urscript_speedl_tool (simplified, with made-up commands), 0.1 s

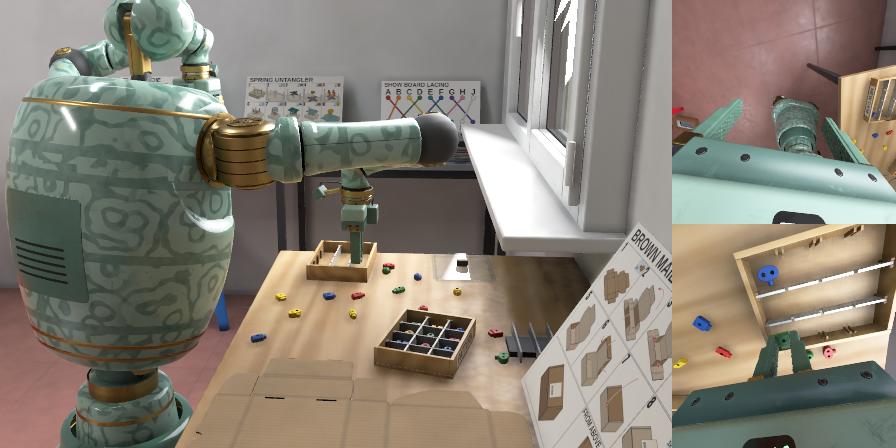R 38 524 1497, 0 100 0, 17 0 99, 17. L -330 291 1756, 0 100 0, 85 0 -53, 110. Base. Camera 574, 0 29 96, 100 1 0

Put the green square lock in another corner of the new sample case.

right: speedl(in_tool([-0.002, -0.003, 0.082, 0.00, 0.00, 0.00]), a=5)
right: rq_move(222)
left: speedl(in_tool([0.000, 0.000, 0.000, 0.00, 0.00, 0.00]), a=5)
left: rq_move(0)
set_base([0.000, 0.000, 0.00])
